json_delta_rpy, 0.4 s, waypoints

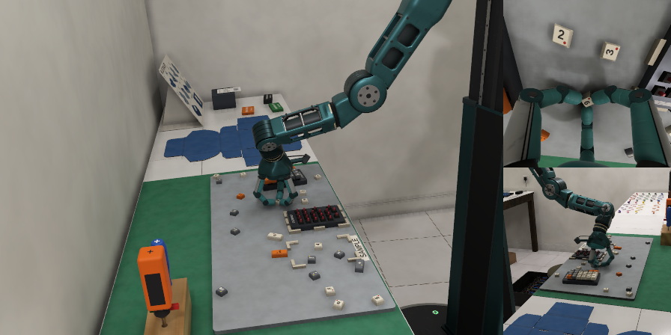R 465 -172 11, 0 0 -100, 47 88 0, 17, tips 0 -18 136, 14 8 136, -14 8 137. Base. Camera 787 1029 663, -19 -90 -39, -96 25 -9

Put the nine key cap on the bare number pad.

{"arm": {"position": {"x": -13.6, "y": 27.3, "z": 26.2}, "rotation": {"roll": 0.0, "pitch": 0.0, "yaw": 11.9}, "grip": 0.02, "thumb": {"thumb_x": 0.0, "thumb_y": 3.9, "thumb_z": -2.1}, "index": {"index_x": -6.0, "index_y": -4.0, "index_z": -4.0}, "middle": {"middle_x": 7.0, "middle_y": -4.0, "middle_z": -4.9}}}
